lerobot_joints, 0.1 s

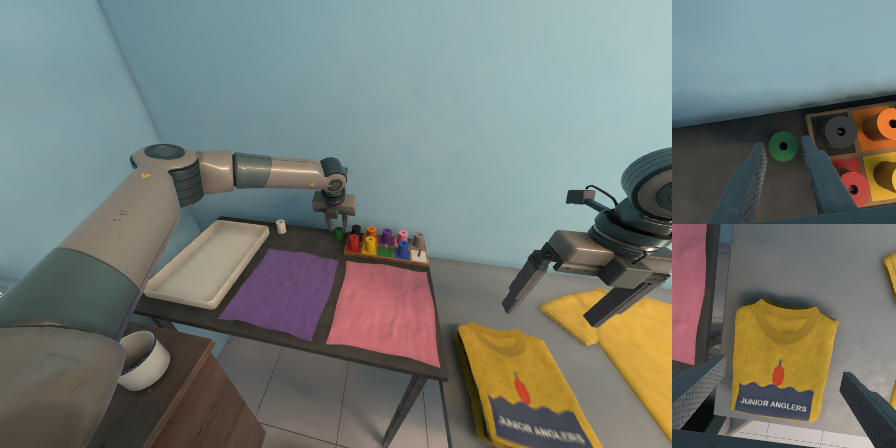R joints 104 64 -87 127 -76 98 -116, 457 -324 1008, 0 0 -100, 1 -100 0, 128. L joints 99 26 -106 86 -101 68 -117, 767 135 906, 37 -1 -93, -1 -100 0, 40. Torso joints 641. Base. Head 11 36. Camera 142 16 1382, 79 16 -58, 20 -98 0
{"right_j1.pos": 104.2, "right_j2.pos": 63.9, "right_j3.pos": -87.1, "right_j4.pos": 127.2, "right_j5.pos": -75.6, "right_j6.pos": 98.4, "right_j7.pos": -116.0, "right_grip.pos": 100, "left_j1.pos": 99.1, "left_j2.pos": 26.4, "left_j3.pos": -106.1, "left_j4.pos": 86.4, "left_j5.pos": -100.8, "left_j6.pos": 67.5, "left_j7.pos": -116.9, "left_grip.pos": 31, "t1.pos": 640.5, "forward.pos": 0.0, "left.pos": 0.0, "turn_left.pos": 0.0, "pan.pos": 11.4, "tilt.pos": 35.6}

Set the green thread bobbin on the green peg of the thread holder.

{"right_j1.pos": 104.2, "right_j2.pos": 63.9, "right_j3.pos": -87.1, "right_j4.pos": 127.2, "right_j5.pos": -75.6, "right_j6.pos": 98.4, "right_j7.pos": -116.0, "right_grip.pos": 100, "left_j1.pos": 97.4, "left_j2.pos": 25.7, "left_j3.pos": -106.5, "left_j4.pos": 84.6, "left_j5.pos": -101.9, "left_j6.pos": 66.0, "left_j7.pos": -117.4, "left_grip.pos": 31, "t1.pos": 640.5, "forward.pos": 0.1, "left.pos": 0.1, "turn_left.pos": 0.0, "pan.pos": 11.5, "tilt.pos": 35.6}
